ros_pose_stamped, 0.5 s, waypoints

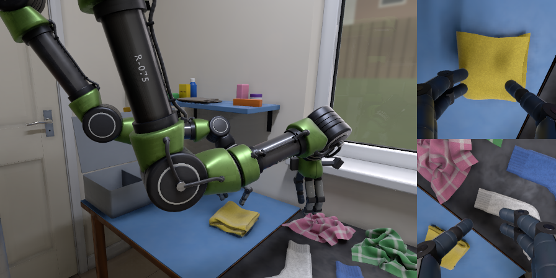R 526 -371 151, 9 0 -100, -70 -71 -6, 36, tips 0 -27 145, 12 25 147, -12 26 147. L 539 -128 86, 3 3 -100, 9 -100 -3, 50, tips 0 34 145, 12 -33 147, -12 -33 147. Base. Camera -126 -588 467, 74 64 -22, 65 -76 1
right_pose: {position: {x: 0.5259, y: -0.3709, z: 0.1514}, orientation: {x: -0.923, y: 0.382, z: -0.040, w: 0.015}}
right_gripper: {position: 0.0356}
right_thumb: {thumb_x: 0.0000, thumb_y: -0.0272, thumb_z: 0.1452}
right_index: {index_x: 0.0115, index_y: 0.0254, index_z: 0.1468}
right_middle: {middle_x: -0.0115, middle_y: 0.0256, middle_z: 0.1467}
left_pose: {position: {x: 0.5386, y: -0.1275, z: 0.0862}, orientation: {x: -0.999, y: -0.045, z: -0.016, w: 0.016}}
left_gripper: {position: 0.0501}
left_thumb: {thumb_x: 0.0000, thumb_y: 0.0341, thumb_z: 0.1453}
left_index: {index_x: 0.0115, index_y: -0.0329, index_z: 0.1466}
left_middle: {middle_x: -0.0115, middle_y: -0.0333, middle_z: 0.1469}
base: {forward: 0.0000, left: 0.0000, turn_left: 0.000}

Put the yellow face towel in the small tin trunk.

right_pose: {position: {x: 0.5258, y: -0.3706, z: 0.1516}, orientation: {x: -0.923, y: 0.382, z: -0.040, w: 0.015}}
right_gripper: {position: 0.0358}
right_index: {index_x: 0.0115, index_y: 0.0265, index_z: 0.1466}
right_middle: {middle_x: -0.0115, middle_y: 0.0257, middle_z: 0.1466}
left_pose: {position: {x: 0.5372, y: -0.0866, z: 0.0632}, orientation: {x: -0.996, y: -0.088, z: -0.005, w: -0.029}}
left_gripper: {position: 0.0421}
left_thumb: {thumb_x: 0.0000, thumb_y: 0.0316, thumb_z: 0.1449}
left_index: {index_x: 0.0115, index_y: -0.0309, index_z: 0.1461}
left_middle: {middle_x: -0.0115, middle_y: -0.0296, middle_z: 0.1466}
base: {forward: -0.0001, left: 0.0000, turn_left: 0.000}
